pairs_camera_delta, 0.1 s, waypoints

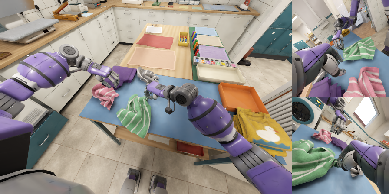R 17 -2 541, -26 38 89, -69 -71 10, 0, tips 16 43 122, 20 57 125, 4 55 124, -12 53 122. L -185 -63 536, 29 60 74, -95 7 31, 25, tips 15 -27 124, 21 -67 126, 4 -67 125, -13 -68 122. Base. Camera 501, 0 -60 -80

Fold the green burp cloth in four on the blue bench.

R: position x=-1 y=+0 z=+0 rotation rx=-0.2 ry=-0.4 rz=-0.3 grip=+1 thumb thumb_x=+1 thumb_y=+10 thumb_z=-4 index index_x=+0 index_y=-8 index_z=-3 middle middle_x=+0 middle_y=+0 middle_z=-1 ring ring_x=+0 ring_y=+0 ring_z=+0 | L: position x=+31 y=+8 z=+12 rotation rx=-0.7 ry=+4.3 rz=-2.2 grip=-1 thumb thumb_x=+0 thumb_y=+0 thumb_z=+0 index index_x=+0 index_y=+0 index_z=+0 middle middle_x=+0 middle_y=+0 middle_z=+0 ring ring_x=+0 ring_y=+0 ring_z=+0 | base forward=+0 left=+0 turn_left=+0.0
